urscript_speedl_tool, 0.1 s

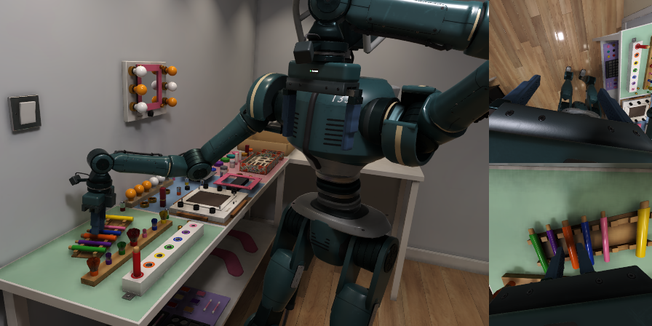R -411 506 987, -8 100 -1, 7 1 100, 24. L 128 119 607, 0 100 0, -70 0 71, 110. Base. Camera 556, 1 27 96, 100 -5 0

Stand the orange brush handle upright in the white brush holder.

speedl(in_tool([-0.014, -0.006, 0.086, 0.00, 0.00, 0.00]), a=5) # right
rq_move(199) # right
speedl(in_tool([0.000, 0.000, 0.000, 0.00, 0.00, 0.00]), a=5) # left
rq_move(0) # left
set_base([0.000, 0.000, 0.00])
